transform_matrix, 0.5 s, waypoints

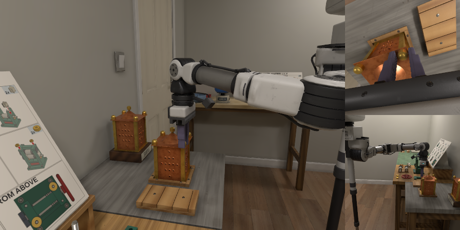R 692 135 942, 0 0 -100, 12 99 0, 24. Base. Camera 557 794 1188, 24 -94 -23, -97 -24 -2
matrix: -0.993 0.116 0.003 0.692 0.116 0.993 0.001 0.135 -0.002 0.001 -1.000 0.942; gripper: 0.024
base: 0.000 0.000 0.000

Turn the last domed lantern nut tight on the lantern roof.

matrix: -0.993 0.121 0.002 0.691 0.121 0.993 0.001 0.135 -0.002 0.001 -1.000 0.942; gripper: 0.000
